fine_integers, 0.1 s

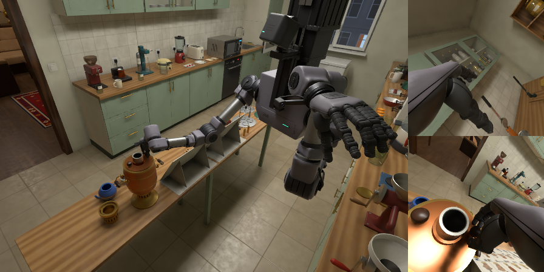R 595 -432 330, 0 0 -100, -6 -100 0, 30, tips 15 25 124, 23 70 125, 5 70 125, -11 40 63, -27 38 57. L 512 433 867, 27 67 -69, -50 -51 -69, 96, tips 15 12 123, 26 -105 124, 5 -106 125, -16 -106 122, -40 -102 103. Base. Camera 923 541 1117, -50 -67 -55, -81 58 4
59550,-43224,32986,-31391,1003,68,3022,1503,2463,12389,2251,6961,12521,500,7009,12514,-1138,4024,6322,-2727,3841,5664,51164,43286,86741,-22086,7597,-559,9600,1504,1199,12308,2592,-10544,12443,500,-10620,12530,-1612,-10633,12168,-3973,-10203,10318,0,0,0

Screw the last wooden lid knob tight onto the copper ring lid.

59440,-43202,32957,-31121,-4146,-18,3012,1512,2461,12389,2256,6865,12522,500,6897,12516,-1160,4025,6516,-2727,3743,5909,51138,43286,86723,-22087,7597,-552,9600,1500,1195,12309,2592,-10541,12444,500,-10617,12530,-1611,-10633,12168,-3972,-10201,10319,-2,-13,1
